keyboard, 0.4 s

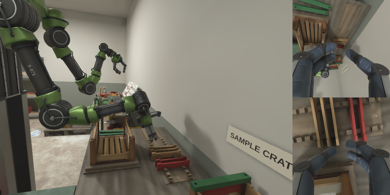R 52 349 715, 37 93 4, 19 -4 -98, 18, tips 0 -18 146, 12 17 146, -12 17 146. L -198 19 1175, 41 85 -33, 86 -24 45, 18, tips 0 18 145, 12 -17 146, -12 -17 146. Base. Camera 490, 1 18 98, 100 -6 0

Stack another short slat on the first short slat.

R> d47 f55 w20 k2 q2 j4
